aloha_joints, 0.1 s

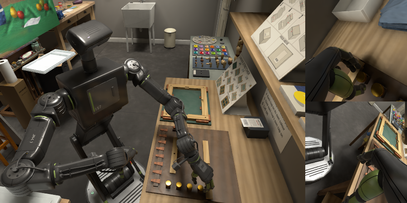R joints 82 45 -90 109 118 -72 -71, 346 -99 154, 0 1 -100, -62 78 0, 96, tips 15 -12 123, 21 106 124, 4 106 125, -13 107 122, -28 104 102. L joints 53 18 -56 75 22 -74 51, 622 108 59, 0 0 -100, -99 -10 0, 35, tips 15 -22 125, 23 -71 126, 6 -72 125, -10 -40 66, -22 -39 60. Torso joints 443. Base. Camera 825 -369 926, -57 54 -61, 70 71 -3
[0.925, 0.315, -0.970, 1.318, 0.384, -1.296, 0.895, 0.36, 0.015, -0.022, 0.125, 0.023, -0.071, 0.126, 0.006, -0.072, 0.125, -0.010, -0.040, 0.066, -0.022, -0.039, 0.060, 1.434, 0.780, -1.566, 1.907, 2.053, -1.253, -1.234, 1.00, 0.015, -0.012, 0.123, 0.021, 0.106, 0.124, 0.004, 0.106, 0.125, -0.013, 0.107, 0.122, -0.028, 0.104, 0.102, 0.443, 0.000, 0.000, 0.000]

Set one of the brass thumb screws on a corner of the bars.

[0.910, 0.310, -0.974, 1.296, 0.370, -1.267, 0.898, 0.35, 0.015, -0.022, 0.125, 0.023, -0.071, 0.126, 0.006, -0.072, 0.125, -0.010, -0.040, 0.066, -0.021, -0.039, 0.059, 1.434, 0.780, -1.566, 1.907, 2.053, -1.252, -1.234, 1.00, 0.015, -0.012, 0.123, 0.021, 0.106, 0.124, 0.004, 0.106, 0.125, -0.013, 0.107, 0.122, -0.028, 0.104, 0.102, 0.443, 0.000, 0.000, 0.000]
